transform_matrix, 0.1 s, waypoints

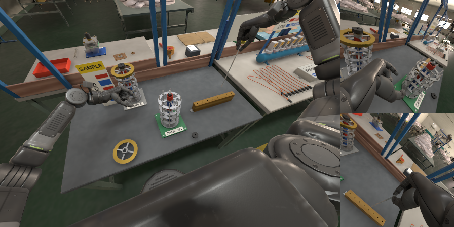R 473 -537 426, 5 1 -100, 98 17 5, 0, tips 15 36 124, 17 52 125, 6 44 66, -10 41 59, -22 41 53. L 499 14 241, -41 -71 -58, -87 50 0, 29, tips 15 -16 125, 15 -76 125, 6 -44 74, -10 -40 66, -21 -39 60. Base. Head -21 54. Camera 65 -28 684, 53 -21 -82, -36 -93 0
right matrix: -0.175 0.983 0.055 0.473 0.985 0.175 0.005 -0.537 -0.005 0.055 -0.998 0.426; gripper: 0.000; thumb: 0.015 0.036 0.124; index: 0.017 0.052 0.125; middle: 0.006 0.044 0.066; ring: -0.010 0.041 0.059; little: -0.022 0.041 0.053
left matrix: -0.285 -0.868 -0.408 0.499 -0.501 0.497 -0.708 0.014 0.817 0.002 -0.576 0.241; gripper: 0.029; thumb: 0.015 -0.016 0.125; index: 0.015 -0.076 0.125; middle: 0.006 -0.044 0.074; ring: -0.010 -0.040 0.066; little: -0.021 -0.039 0.060
base: 0.000 0.000 0.000
head: -0.367 0.949

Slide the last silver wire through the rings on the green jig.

right matrix: -0.196 0.979 0.054 0.472 0.981 0.196 0.005 -0.503 -0.006 0.054 -0.999 0.440; thumb: 0.016 0.042 0.122; index: 0.017 0.046 0.123; little: -0.021 0.041 0.053
left matrix: -0.285 -0.868 -0.407 0.499 -0.501 0.497 -0.708 0.014 0.817 0.002 -0.577 0.242; ring: -0.010 -0.040 0.065; little: -0.022 -0.040 0.059
head: -0.353 0.946
